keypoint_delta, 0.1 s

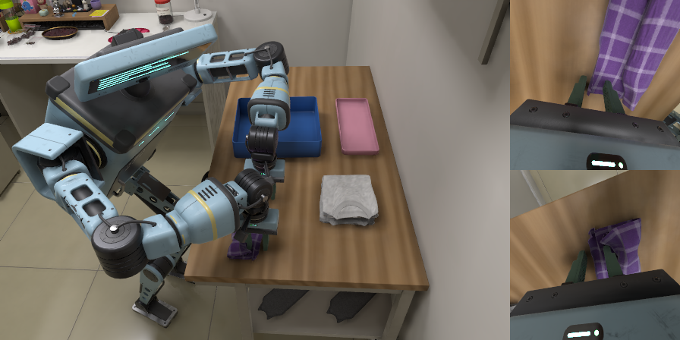R -36 857 661, 0 100 0, -99 1 16, 32. L -11 857 844, 0 100 0, -99 0 10, 32. Base. Camera 874, -3 67 74, 100 5 0

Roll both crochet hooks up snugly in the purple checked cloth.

R500506500500500500500500500 L500504501500501499500501499 B500500500
